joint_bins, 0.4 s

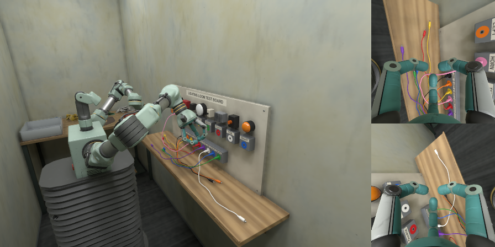R joints 157 55 -130 103 -138 132 42, 444 -476 284, 30 -51 -81, -41 70 -59, 22, tips 0 -19 133, 16 9 133, -16 10 132. L joints 134 25 -102 124 -131 123 80, 455 151 212, 58 35 -74, 62 39 68, 22, tips 0 19 133, 17 -10 132, -16 -9 133. Torso joints 216. Base. Camera 4 -1182 640, 44 84 -31, 88 -48 -4

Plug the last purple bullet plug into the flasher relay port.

128 128 128 128 128 128 128 39 128 128 128 128 128 128 128 128 128 116 114 132 141 138 161 185 40 128 128 128 128 128 128 128 128 128 128 128 128 128
